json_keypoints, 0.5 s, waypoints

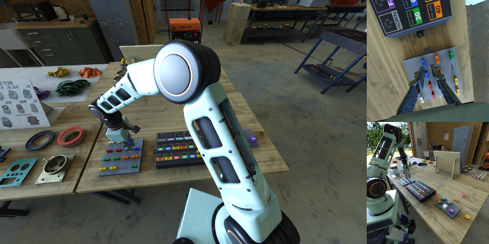R 203 514 87, 0 0 -100, -92 -40 0, 22. Base. Camera -7 159 657, 61 20 -77, 31 -95 0
{"arm": {"points": [202.9, 513.7, 206.6, 221.8, 521.9, 86.6, 183.5, 505.4, 86.7]}, "base": [0.0, 0.0, 0.000]}

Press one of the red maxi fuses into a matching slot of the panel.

{"arm": {"points": [179.5, 597.0, 176.0, 198.6, 606.4, 56.0, 160.3, 590.0, 55.9]}}
